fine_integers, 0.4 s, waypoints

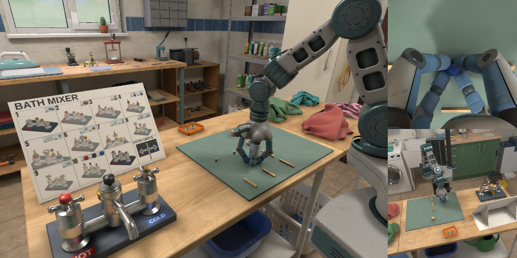R 485 102 27, 1 0 -100, 85 -52 0, 17, tips 0 -17 157, 17 0 158, 0 19 157, -19 0 157. Base. Camera -105 592 478, 84 -36 -41, -39 -92 2
48533,10157,2670,-27427,-15316,-143,1693,0,-1730,15672,1682,0,15755,0,1863,15688,-1902,0,15704,0,0,0

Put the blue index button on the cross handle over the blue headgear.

48412,10108,3548,-27421,-15325,-78,193,0,-930,15267,266,0,15014,0,564,15093,-529,0,15071,0,3,-1
